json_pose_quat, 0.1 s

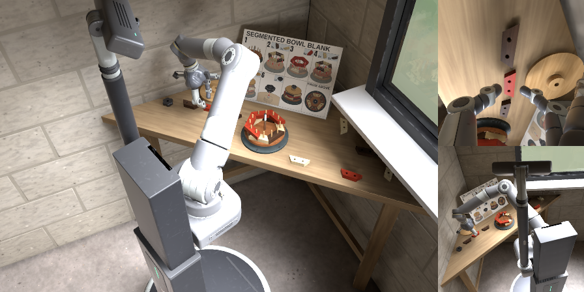R 413 479 57, 17 -16 -97, 84 53 6, 36, tips 0 -31 176, 30 125 157, 0 28 178, -30 124 157. Base. Camera -348 -732 1355, 37 55 -75, 79 -61 -6
{"arm": {"position": [0.413, 0.479, 0.057], "rotation": [0.114, 0.482, 0.868, -0.029], "gripper": 0.036, "thumb": [0.000, -0.031, 0.176], "index": [0.030, 0.125, 0.157], "middle": [0.000, 0.028, 0.178], "ring": [-0.030, 0.124, 0.157]}, "base": [0.000, 0.000, 0.000]}

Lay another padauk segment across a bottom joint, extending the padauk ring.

{"arm": {"position": [0.412, 0.480, 0.044], "index": [0.030, 0.124, 0.158], "ring": [-0.030, 0.125, 0.157]}}
